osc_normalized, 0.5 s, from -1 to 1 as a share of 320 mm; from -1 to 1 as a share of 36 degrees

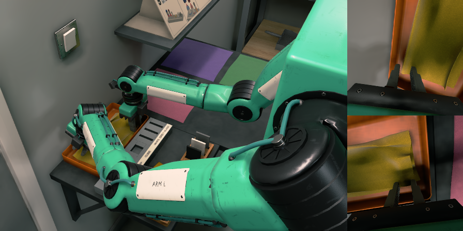R 636 -211 13, -1 -1 -100, -1 -100 1, 26. L 729 -15 29, 39 -1 -92, -92 1 -39, 24. Base. Camera 104 549 947, 32 -65 -69, -89 -46 2

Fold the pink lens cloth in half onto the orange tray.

[0.004, -0.007, 0.069, 0.009, -0.013, 0.073, 0.38, -0.024, -0.001, 0.065, 0.012, 0.025, 0.000, 0.39, 0.000, 0.000, 0.000]
